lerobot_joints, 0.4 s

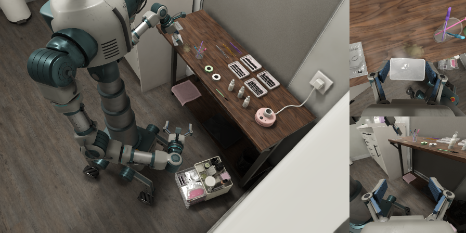R joints 10 10 -24 72 94 -84 78, 330 28 767, -28 94 -18, 96 29 -1, 96. L joints -21 -15 73 133 33 -84 152, 111 521 819, 42 30 -86, 60 -80 1, 84. Torso joints 411. Base. Camera 535 -558 1772, -20 51 -84, 91 41 3
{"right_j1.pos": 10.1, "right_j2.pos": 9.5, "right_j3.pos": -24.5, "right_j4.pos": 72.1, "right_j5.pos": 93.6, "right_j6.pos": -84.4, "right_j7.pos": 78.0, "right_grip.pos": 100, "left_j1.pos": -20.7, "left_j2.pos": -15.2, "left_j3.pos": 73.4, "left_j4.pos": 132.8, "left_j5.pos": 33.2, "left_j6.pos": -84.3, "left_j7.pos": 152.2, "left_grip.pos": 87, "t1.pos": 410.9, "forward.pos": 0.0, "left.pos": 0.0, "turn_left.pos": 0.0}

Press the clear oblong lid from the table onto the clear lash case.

{"right_j1.pos": 5.4, "right_j2.pos": 12.2, "right_j3.pos": -19.3, "right_j4.pos": 77.8, "right_j5.pos": 89.5, "right_j6.pos": -72.6, "right_j7.pos": 85.2, "right_grip.pos": 100, "left_j1.pos": -29.7, "left_j2.pos": -19.7, "left_j3.pos": 70.7, "left_j4.pos": 135.4, "left_j5.pos": 47.1, "left_j6.pos": -80.8, "left_j7.pos": 137.9, "left_grip.pos": 82, "t1.pos": 410.0, "forward.pos": 0.0, "left.pos": 0.1, "turn_left.pos": 0.0}
